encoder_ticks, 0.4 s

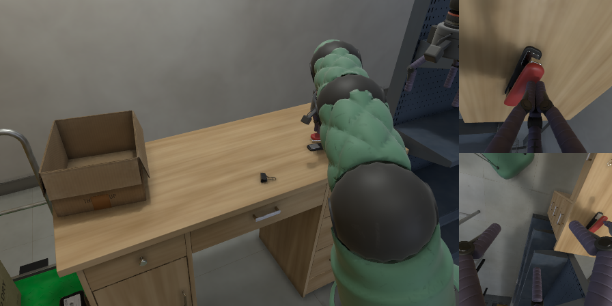R joints -32 23 21 79 -18 69 41, 492 51 379, 0 0 -100, 0 100 0, 102. L joints 11 71 4 41 -26 46 2, 779 297 79, 26 4 -97, -1 100 4, 2. Torso joints 255. Camera -299 257 697, 77 27 -57, 33 -94 0
1679,2314,2286,2944,1841,2833,2512,102,2171,2860,2092,2518,1758,2576,2065,2,255

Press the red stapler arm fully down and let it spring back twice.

1678,2314,2286,2944,1841,2833,2512,102,2180,2886,2093,2502,1757,2564,2061,0,255
